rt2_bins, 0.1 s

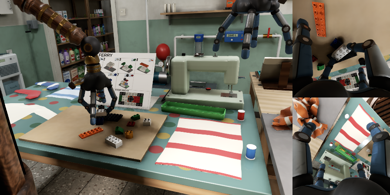R 648 -362 1103, 0 0 -100, 0 100 0, 195, tips 0 -110 179, 109 0 179, 0 109 179, -109 0 179. L 526 220 827, 0 0 -100, -50 87 0, 57, tips 0 38 177, 128 0 172, 0 -39 177, -117 0 177. Camera -168 -441 1225, 81 48 -35, 49 -87 -5

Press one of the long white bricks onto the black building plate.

0 128 128 128 128 128 128 0 128 128 128 128 128 128 128 128 128 128 128 128 133 126 125 128 128 114 199 128 128 128 128 128 128 128 128 128 128 128 128
